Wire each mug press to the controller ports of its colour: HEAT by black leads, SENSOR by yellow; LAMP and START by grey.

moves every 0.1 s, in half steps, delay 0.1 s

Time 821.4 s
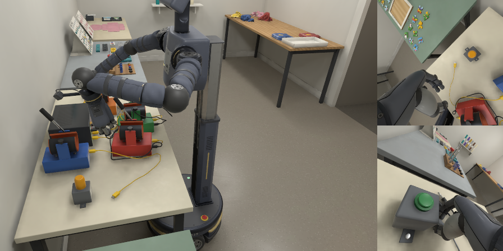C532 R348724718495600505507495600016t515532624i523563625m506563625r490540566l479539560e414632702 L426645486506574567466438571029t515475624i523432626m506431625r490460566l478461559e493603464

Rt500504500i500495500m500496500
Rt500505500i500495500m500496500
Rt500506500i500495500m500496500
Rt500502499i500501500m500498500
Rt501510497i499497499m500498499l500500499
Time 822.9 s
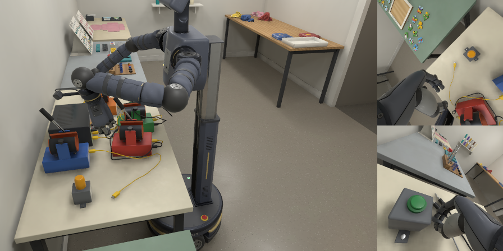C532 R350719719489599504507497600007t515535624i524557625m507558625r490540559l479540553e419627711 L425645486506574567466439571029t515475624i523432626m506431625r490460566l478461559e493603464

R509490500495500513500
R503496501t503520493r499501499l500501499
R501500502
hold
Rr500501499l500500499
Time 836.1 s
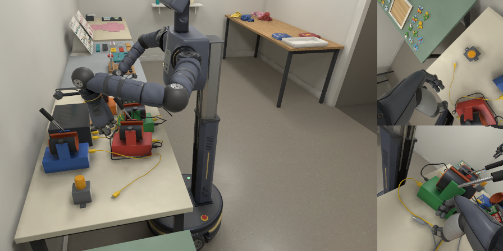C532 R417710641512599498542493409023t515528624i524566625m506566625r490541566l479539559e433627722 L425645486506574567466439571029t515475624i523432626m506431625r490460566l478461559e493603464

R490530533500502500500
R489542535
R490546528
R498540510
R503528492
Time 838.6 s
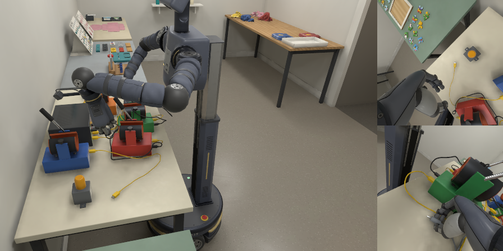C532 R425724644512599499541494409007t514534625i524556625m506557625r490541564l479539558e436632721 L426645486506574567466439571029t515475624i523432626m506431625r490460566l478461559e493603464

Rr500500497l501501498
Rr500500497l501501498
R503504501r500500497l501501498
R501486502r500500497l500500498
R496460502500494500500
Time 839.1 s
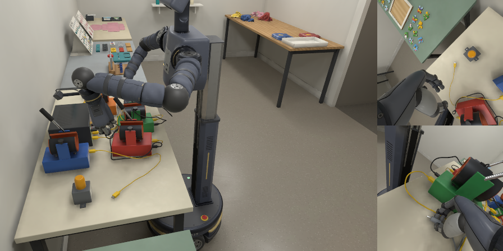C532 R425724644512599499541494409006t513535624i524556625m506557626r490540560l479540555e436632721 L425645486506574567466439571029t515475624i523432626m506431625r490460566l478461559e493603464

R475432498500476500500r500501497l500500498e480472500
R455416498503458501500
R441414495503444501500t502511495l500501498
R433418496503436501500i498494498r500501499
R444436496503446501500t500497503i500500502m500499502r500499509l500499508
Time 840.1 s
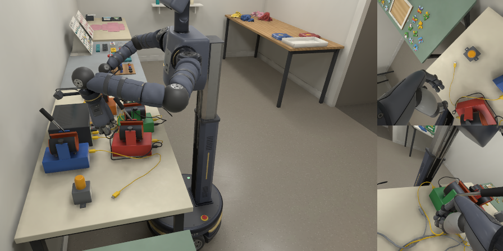C532 R410699644509599506581496441000t515543624i524551625m506551625r490540566l479539559e423627714 L426645486506574567466439571029t515475624i523432626m506431625r490460566l478461559e493603464

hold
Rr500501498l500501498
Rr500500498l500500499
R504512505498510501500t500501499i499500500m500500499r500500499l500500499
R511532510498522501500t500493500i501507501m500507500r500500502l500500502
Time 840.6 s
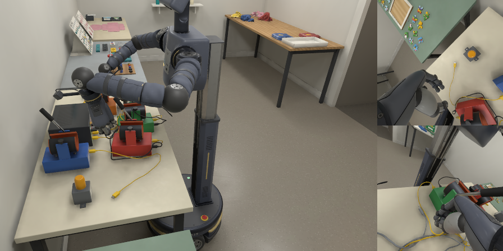C532 R410699644509599506580496441000t515543624i524551625m506551625r491540562l479540556e423627714 L425645486506574567466439571029t515475624i523432626m506431625r490460566l478461559e493603464

R517548514496534500500t500486500i501513500m500514500r499501503l500500502
R520556515494542501500t500486500i500513500m500514500r499501503
R519560518494544502500t500490500r500500502l500500502
R519562518496544502500i499504500
R516556511496536502500r500499501
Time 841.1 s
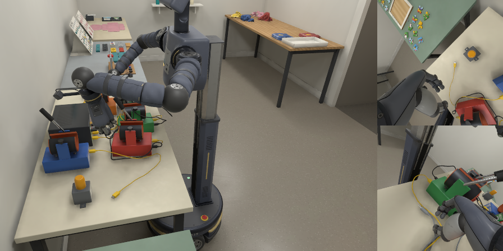C532 R414713647509600499555494417022t515528624i524565625m506566625r490541565l479540558e432627721 L425645486506574567466439571029t515475624i523432626m506431625r490460566l478461559e493603464

R510548502497526503500
R506532489499514503500
R508516479
R510508474
R513504475
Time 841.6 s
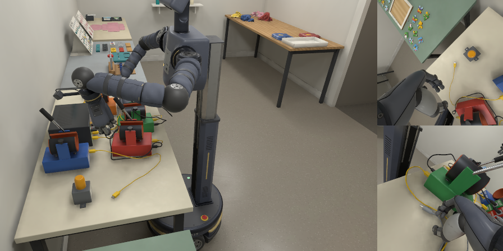C532 R417722645508600496541493409024t515527624i523566625m506567625r490540566l479540559e435630722 L425645486506574567466439571029t515475624i523432626m506431625r490460566l478461559e493603464

R516506482
R518510492
R522510499
R522506506
R522506510
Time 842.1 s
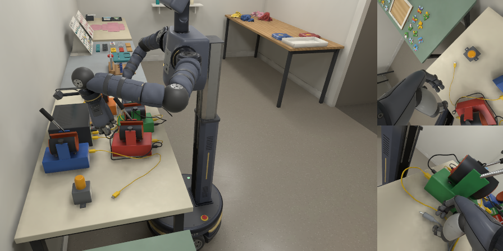C532 R421724642507600496541493409024t514527624i523566625m506567625r490540566l479540559e434632721 L425645486506574567466439571029t515475624i523432626m506431625r490460566l478461559e493603464

R523506512
R523506512
R521506513t503500501i500498500m500499500
R516506511t502503501i500495500m500496500
R509508507t502503501
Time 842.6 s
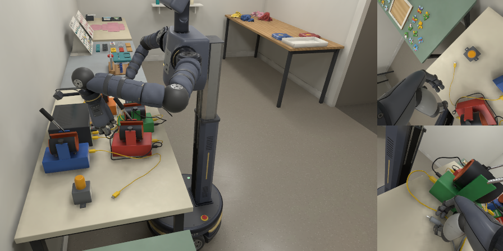C532 R426724645507600496541494409020t513530624i524564625m506565625r490540566l479540559e437630723 L425645486506574567466439571029t515475624i523432626m506431625r490460566l478461559e493603464

R506508504499500498500t502504500i500495500m500496500
Rt502504500i500495500m500496500
R503510501t502504500i500495500m500496500
Rt502504500i500495500m500496500
Rt502505500i500499500m500495500
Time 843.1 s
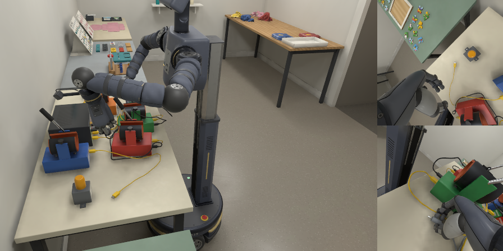C532 R427724645507600496541494409011t514533624i524558626m506559625r490540566l479540559e437629723 L426645486506574567466439571029t515475624i523432626m506431625r490460566l478461559e493603464

Rt501500500m500495500
Rt502506499i499495499m500498499
Rt503515495i499491497m500495497r500501498l500500498
Rt503522492i498488495m500492495r500500497
Rt503523492m499491496l501500497
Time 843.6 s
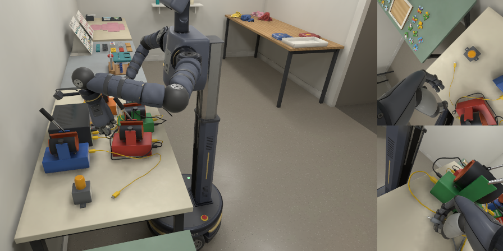C532 R427724645507600496541494409007t514533624i524555626m506557625r490540565l478540558e437630723 L426645486506574567466439571029t515475624i523432626m506431625r490460566l478461559e493604464

Ri497489496m499492496r500500497
R503506501r500500497l501501498
R503502501l500501498
R503496501r500500497l500500498
R503492501l500500498
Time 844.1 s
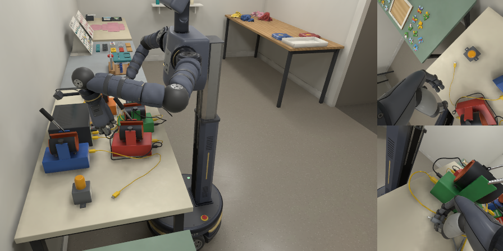C532 R427724645507600496541493409006t513535624i523555626m506557625r490540561l479541555e437630723 L425645486506574567466439571029t515475624i523432626m506431625r490460566l478461559e493604464

R500486500
R500482500m500491496r500501498l500501498
R498470501500498500500
R496454500500496500500
R480438498500482500500r500501499l500501499
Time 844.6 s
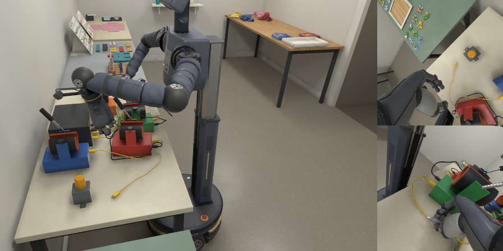C532 R427718645508600496542493409006t513535624i523555626m507557625r490541558l478541552e438627725 L425645486506574567466439571029t515475624i523432626m506431625r490460566l478461559e493603464

R459426496502462499500
R440422493504446498500
R430426493506438499500r499501499
R428430494504436500500e429508446
R428430494504434500500
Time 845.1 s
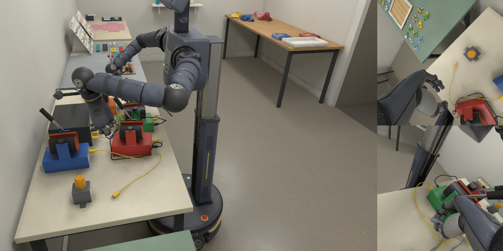C532 R413699644508600502575495434006t513535624i523555626m507557625r490542556l478542551e430626720 L425645486506574567466439571029t515475624i523432626m506431625r490460566l478461559e493603464

R430432493505434502500
R430432493505434502500
R432436495505436502500
R437442495503440503500e443468440
R450454495503452503500e456458454
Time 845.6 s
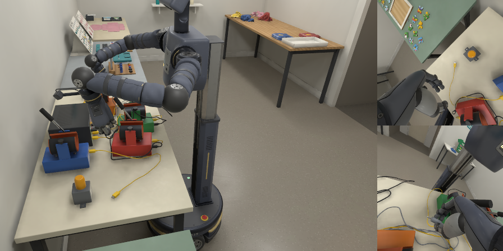C532 R395681644503600509599498488006t513535624i523555626m507557625r489542556l478542551e412625704 L425645486506574567466439571029t515475624i523432626m506431625r490460566l478461559e493604464

R466466497503468503500e468458466
R482482499503482501500e484474483
hold
hold
hold
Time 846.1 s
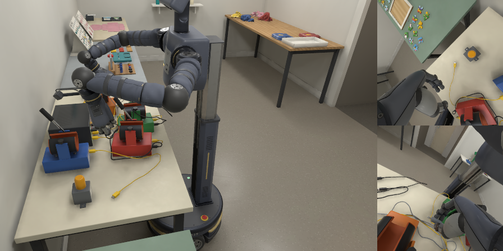C532 R388675643500599511600499509006t513535624i523555626m507557625r489542556l478542551e405617696 L425645486506574567466439571029t515475624i523432626m506431625r490460566l478461559e493603464

hold
R499480498500504504500e501480508
R499458498500510509500e501460513
R501444497498514512500
R501438497499516513500
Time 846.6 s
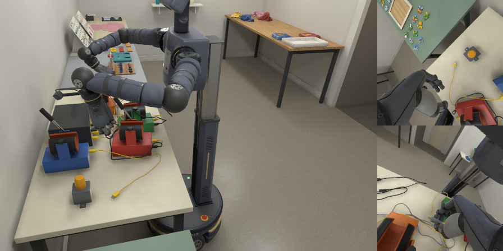C532 R388669643496599511600504504006t513535624i523555626m507557625r489542556l478542551e405613698 L425645486506574567466439571029t515475624i523432626m506431625r490460566l478461559e493604464

R501434497499516513500
R500432496501516513500
R500432496501518513500
R498434496501518513500
R500434496501516513500
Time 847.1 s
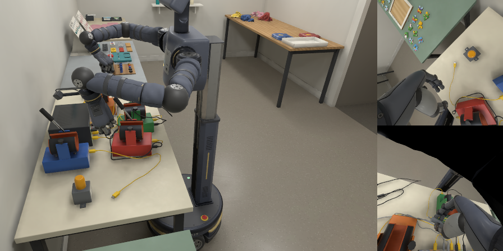C532 R387651642485598512598517489006t513535624i523555626m507557625r489542556l478542551e408605702 L425645486506574567466439571029t515475624i523432626m506431625r490460566l478461559e493604464

R500434496501516513500
R498434496504516514500
R498436496503516512500e502468499
R500448496502514510500e504460500
R501462497501510508500e504464500
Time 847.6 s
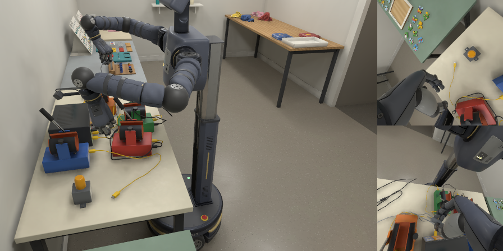C532 R387634641476595517593528475006t513535624i523555626m507557625r489542556l478542551e409597703 L425645486506574567466439571029t515475624i523432626m506431625r490460566l478461559e493604464

R500480500e505476502
R501494502e502490499
hold
hold
hold
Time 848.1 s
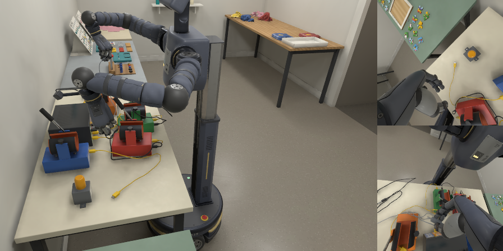C532 R387630641474595519591531473006t513535624i523555626m507557625r489542556l478542551e410592703 L425645486506574567466439571029t515475624i523432626m506431625r490460566l478461559e493604464

hold
hold
hold
hold
R504514509500496496500
